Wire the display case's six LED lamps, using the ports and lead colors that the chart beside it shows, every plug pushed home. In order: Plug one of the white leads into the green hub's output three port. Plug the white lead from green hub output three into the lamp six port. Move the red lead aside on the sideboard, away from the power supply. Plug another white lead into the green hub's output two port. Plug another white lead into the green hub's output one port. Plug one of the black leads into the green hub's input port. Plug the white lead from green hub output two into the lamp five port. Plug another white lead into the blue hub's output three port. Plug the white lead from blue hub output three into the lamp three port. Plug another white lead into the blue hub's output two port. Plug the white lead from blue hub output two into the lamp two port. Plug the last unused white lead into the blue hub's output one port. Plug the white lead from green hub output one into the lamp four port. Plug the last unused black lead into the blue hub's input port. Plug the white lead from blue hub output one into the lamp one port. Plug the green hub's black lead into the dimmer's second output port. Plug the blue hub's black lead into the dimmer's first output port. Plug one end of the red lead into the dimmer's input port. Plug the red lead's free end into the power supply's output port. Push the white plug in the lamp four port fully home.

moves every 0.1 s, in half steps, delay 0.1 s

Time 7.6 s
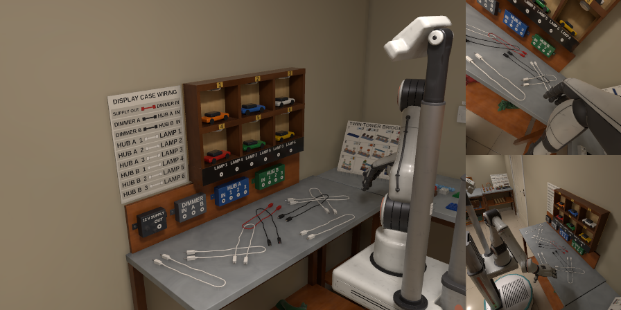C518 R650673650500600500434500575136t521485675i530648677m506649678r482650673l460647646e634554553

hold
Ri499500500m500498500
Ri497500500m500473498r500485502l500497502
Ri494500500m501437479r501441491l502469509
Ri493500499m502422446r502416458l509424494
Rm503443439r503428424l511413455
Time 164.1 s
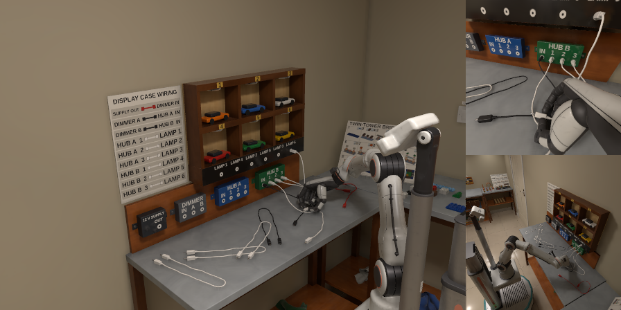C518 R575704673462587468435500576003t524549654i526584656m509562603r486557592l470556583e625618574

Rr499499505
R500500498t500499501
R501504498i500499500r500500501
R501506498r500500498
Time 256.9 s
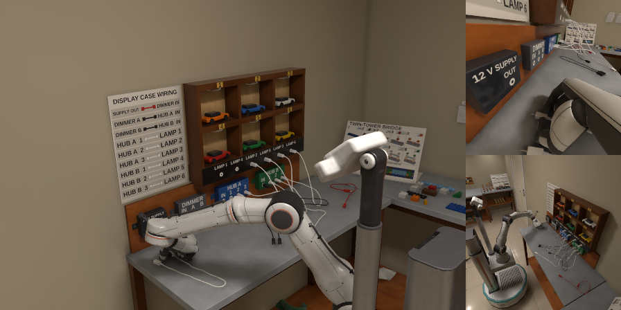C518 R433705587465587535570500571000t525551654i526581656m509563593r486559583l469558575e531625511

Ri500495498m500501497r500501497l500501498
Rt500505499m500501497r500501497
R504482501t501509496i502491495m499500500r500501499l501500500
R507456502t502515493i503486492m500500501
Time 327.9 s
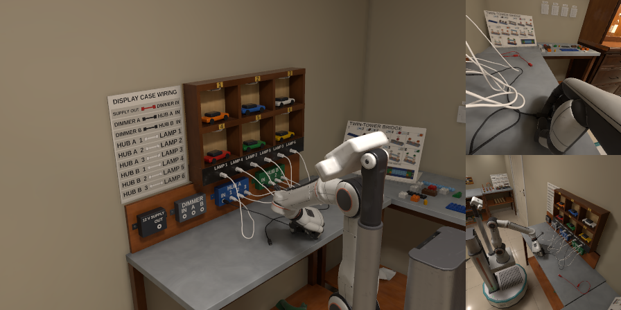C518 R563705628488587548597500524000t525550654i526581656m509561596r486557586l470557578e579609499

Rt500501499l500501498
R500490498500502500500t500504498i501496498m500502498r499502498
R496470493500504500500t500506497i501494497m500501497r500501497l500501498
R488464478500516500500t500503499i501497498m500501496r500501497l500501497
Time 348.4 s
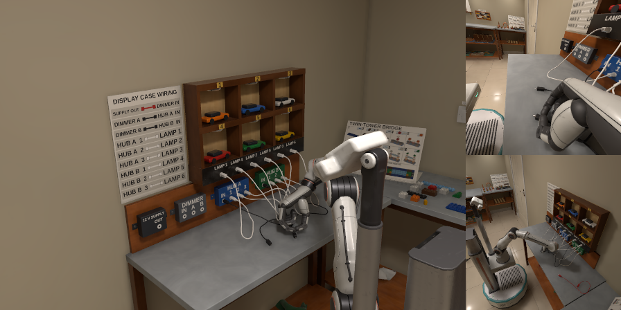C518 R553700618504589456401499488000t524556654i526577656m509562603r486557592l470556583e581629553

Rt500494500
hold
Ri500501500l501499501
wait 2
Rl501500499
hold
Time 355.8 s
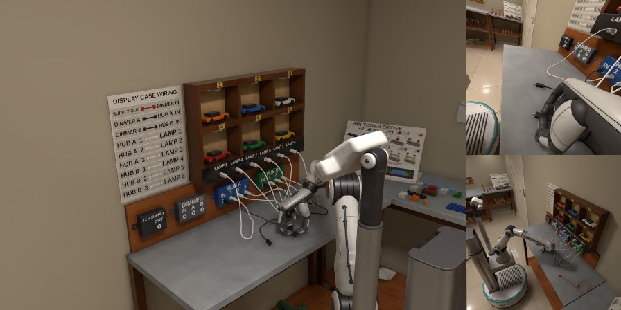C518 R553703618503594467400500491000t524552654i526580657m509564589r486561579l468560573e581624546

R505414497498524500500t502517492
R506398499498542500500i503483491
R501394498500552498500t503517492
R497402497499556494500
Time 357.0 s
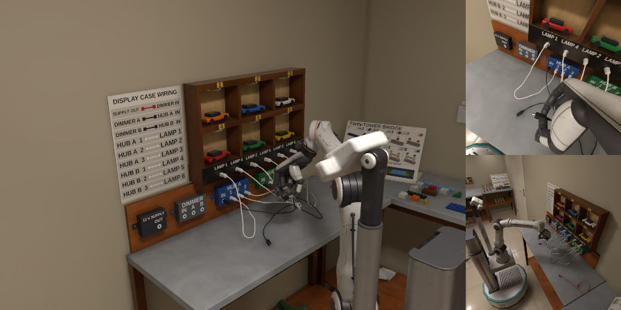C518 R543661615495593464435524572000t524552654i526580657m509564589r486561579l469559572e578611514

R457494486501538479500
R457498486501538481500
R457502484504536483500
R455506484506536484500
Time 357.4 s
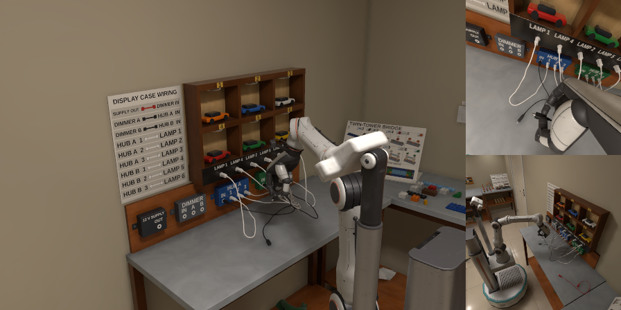C518 R534660612498594465463532587000t524552654i526580657m509564589r486561579l469559572e577610508

R455508484508536484500
R455508484511536485500
R454510482511534487500
R454512482514534488500
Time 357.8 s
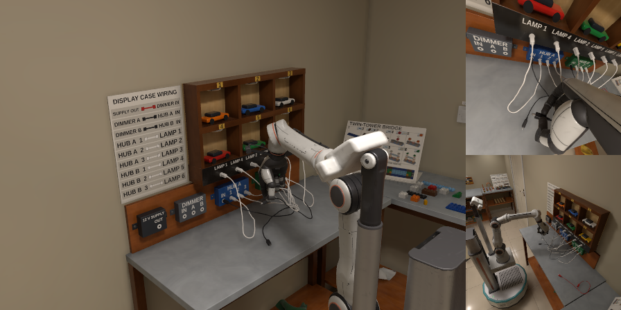C518 R524662609500596471492529595000t524552654i526580657m509564589r486561579l469559572e576610505

R452516483516534490500
R452516483520532491500
R451518483523532492500
R451518483523532494500
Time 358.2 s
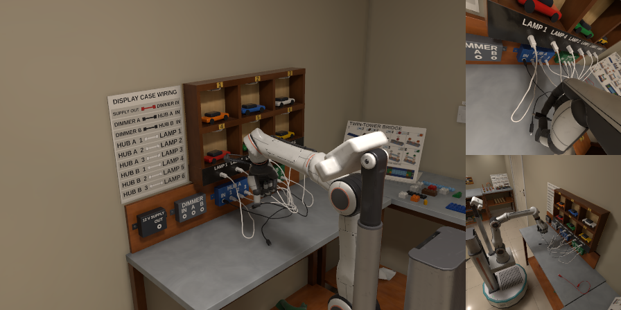C518 R513666606501599485519515597000t524552654i526580657m509564589r486561579l469559572e575610503

R451520483526532496500
R449524484530530497500
R448526488532528496500
R444528491535528500500
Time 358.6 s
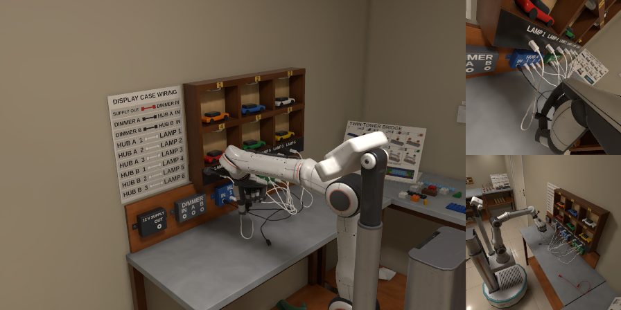C518 R502671604503600506542493591000t524552654i526580657m509564589r486561579l469559572e571610504

R444530497538526503500
R441534504540526504500
R434538527543524508500
R430540550544522510500
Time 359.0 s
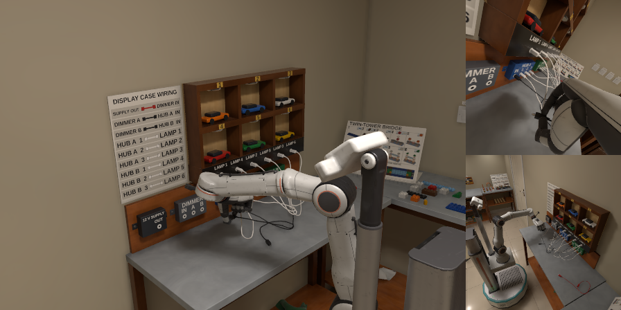C518 R489677605504594535559470574000t524552654i526580657m509564589r486561579l469559572e558613509

R434536574533518510500
R441528587521512511500
R450516582511506510500
R457506566
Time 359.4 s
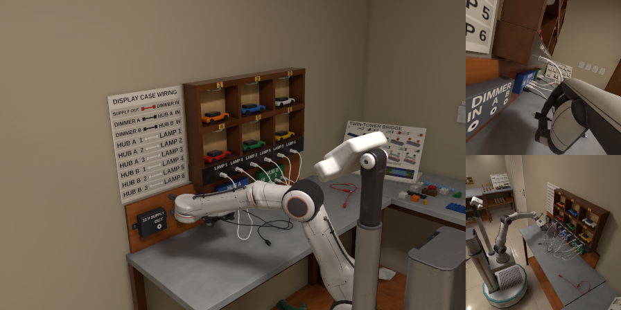C518 R474684622503584554570460559000t524552654i526580657m509564589r486561579l469559572e540622519

R467500549
R477498532
R490496517
R500498506
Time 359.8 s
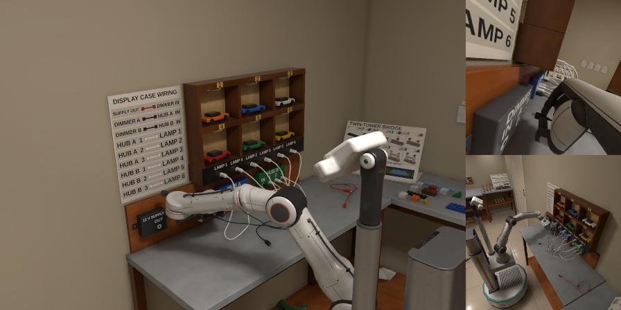C518 R466684631503584554571460558000t524552654i526580657m509564589r486561579l469559572e533627524

hold
hold
hold
hold
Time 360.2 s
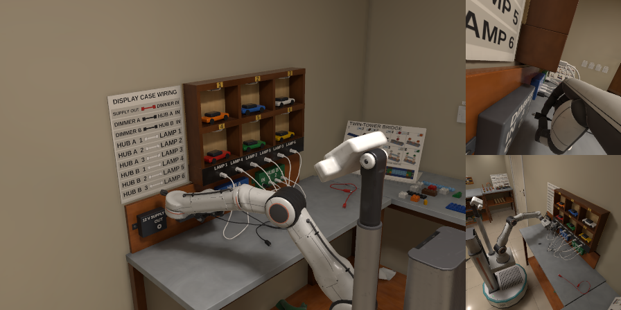C518 R466684632502584555571460558000t524552654i526580657m509564589r486561579l469559572e534627524

hold
R504498501
hold
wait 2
R497496503508506506500
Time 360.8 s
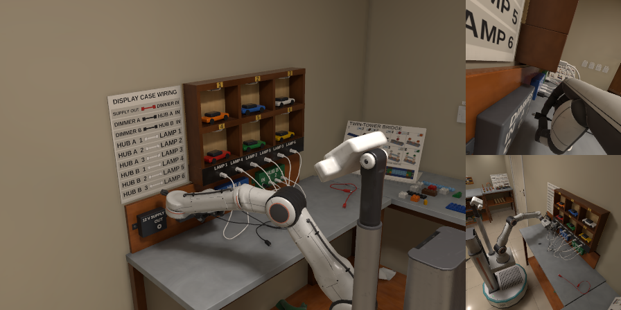C518 R467684632502584555571460558000t524552654i526580657m509564589r486561579l469559572e534627524

R493494506515510511500
R493496506510508508500
R495496505
R498498507
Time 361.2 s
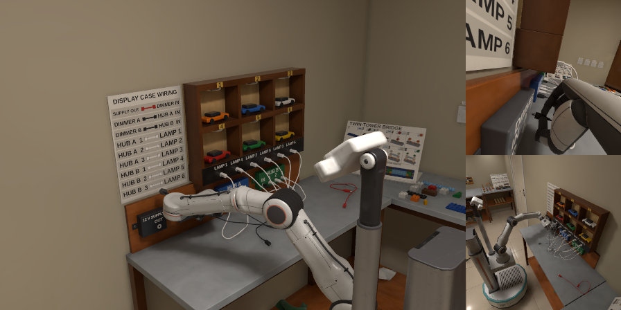C518 R465683633501580560576461552000t524552654i526580657m509564589r486561579l469559572e531629525

R498498507
R497498505
R497498505
hold
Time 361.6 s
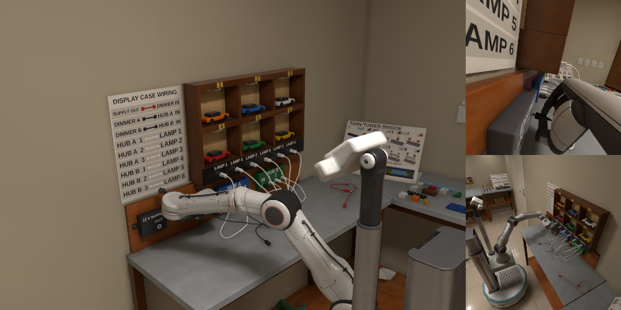C518 R464683635501580560576461552000t523552654i526580657m509564589r486561579l469559572e530630526

hold
hold
R499498502
R497496505
R496496507
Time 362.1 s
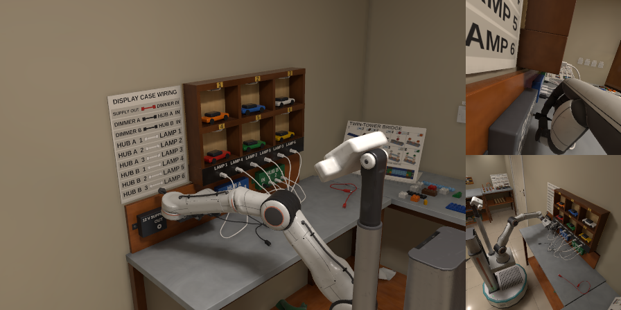C518 R463683635501580560576461552000t523552654i526580657m509564589r486561579l469559572e530631526

R496496507
hold
hold
hold
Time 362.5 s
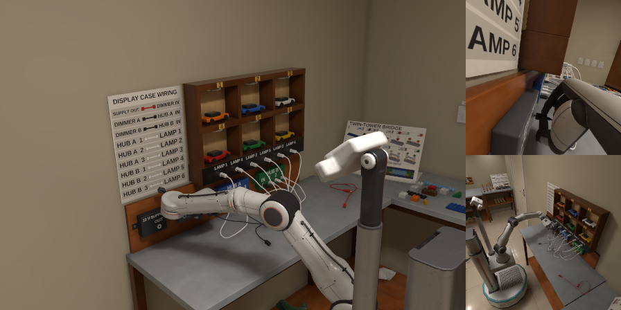C518 R463683635501580560576461552000t522552654i526581657m509564589r486561579l469559572e529631526

R496498507
R494498510
R493498512
R493500512
R494500510
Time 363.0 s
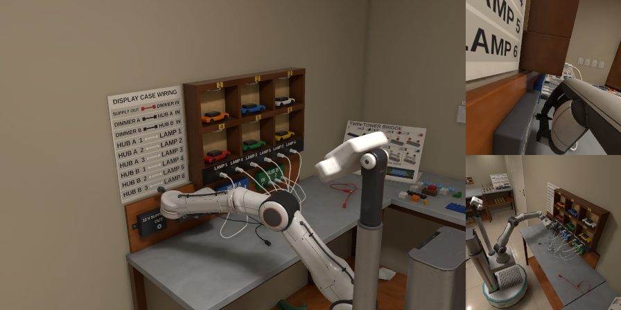C518 R462682637500580560576461552000t521553654i526581657m509564589r486561579l469559572e528632527

hold
hold
R500498502t506513495i503486493
R502498500t502504499i501495498
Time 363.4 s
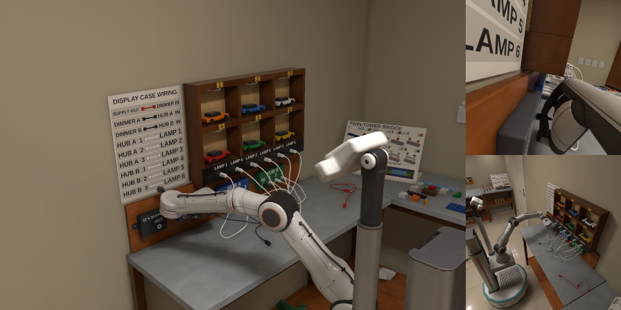C518 R462683637501580560576461552000t521553654i526581657m509564589r486561579l469559572e528632527

Rt500499500i500501500
Rt499498500
R502500501t500498500i500502500
Rt500498500i499502500
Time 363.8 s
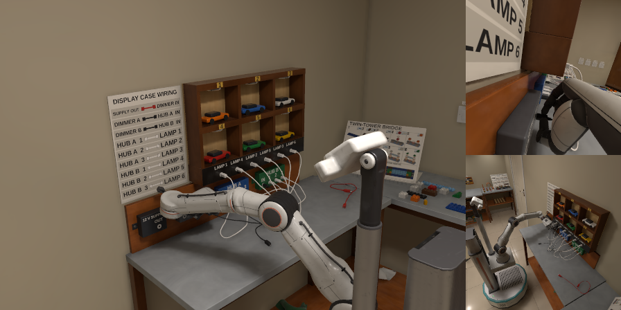C518 R462683637500580560576461552001t521551654i526582658m509564589r486561579l469559572e528632527

Rt501495500i499506499m500499503r500499502l500499502
Rt502495500i499505499m500499508l500500504
Rt503497500i500502499m500499508r500497509l501498504
Rt502500501m499500509r500498506l501498508
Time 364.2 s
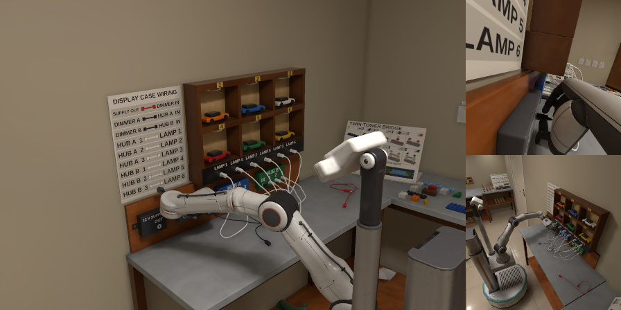C518 R462683637501580560576461552008t522546654i525588657m509563594r486560581l468559575e529632527

R503494495m499500508r500496506
R513482478t501501500m500499507r500498505l500500504
R526470454m500499505l501500502
R539464426498500500500r500500503l501500502
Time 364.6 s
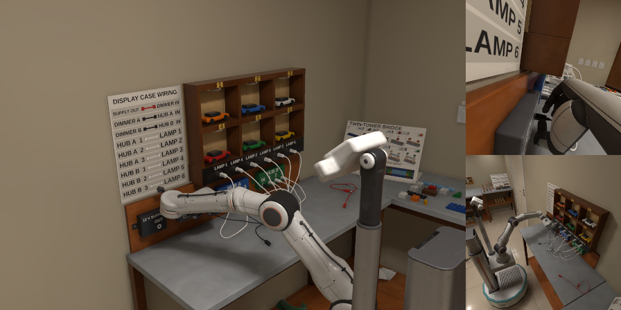C518 R464681634501580560576460552007t524547655i525587657m509562604r486556590l469557582e532628524

R554470408494502501500r500501502
R573486406486506503500r500501502l500499501
R589502412481508505500r500501502l500499501
R604516429477508506500
